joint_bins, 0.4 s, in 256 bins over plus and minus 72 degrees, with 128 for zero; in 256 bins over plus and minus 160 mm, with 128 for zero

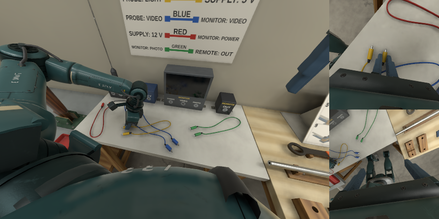R joints 148 38 -107 108 -41 98 -114, 323 -142 1207, 0 0 -100, 0 -100 0, 110. L joints 103 63 -125 123 -94 92 9, 303 336 865, -27 32 -91, 77 64 0, 12. Torso joints 371. Base. Head 26 46. Camera 102 36 1300, 62 31 -72, 44 -90 0

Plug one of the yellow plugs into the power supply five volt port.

128 128 128 128 128 128 128 255 129 129 129 129 129 130 128 0 128 128 128 128 128 128
